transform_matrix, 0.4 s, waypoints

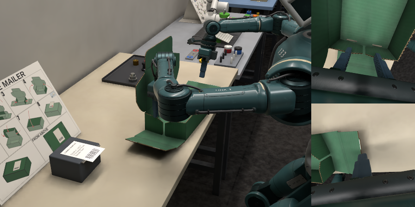R 494 -295 82, 6 22 -97, 10 -97 -21, 0. L 479 116 82, 1 0 -100, -100 2 -1, 55. Base. Camera -44 1186 752, 41 -79 -46, -89 -46 -1
right matrix: 0.993 0.098 0.064 0.494 0.082 -0.972 0.221 -0.295 0.084 -0.214 -0.973 0.082; gripper: 0.000
left matrix: -0.015 -1.000 0.013 0.479 -1.000 0.015 -0.005 0.116 0.005 -0.013 -1.000 0.082; gripper: 0.055
base: 0.000 0.000 0.000

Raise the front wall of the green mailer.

right matrix: 0.996 -0.004 0.090 0.509 -0.027 -0.967 0.253 -0.314 0.086 -0.254 -0.963 0.074
left matrix: -0.017 -1.000 0.000 0.480 -1.000 0.017 -0.005 0.116 0.005 0.000 -1.000 0.070; gripper: 0.056
